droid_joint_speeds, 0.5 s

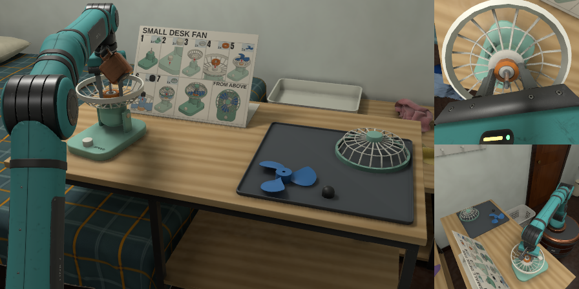R joints -29 30 63 0 87 167, 838 427 927, 0 0 -100, 67 -75 0, 48. Base. Camera -206 -525 1506, 76 43 -49, 48 -88 -2

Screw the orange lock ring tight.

[0.00, 0.00, 0.00, 0.00, 0.00, 0.00, 0.43, 0.000, 0.000, 0.000]
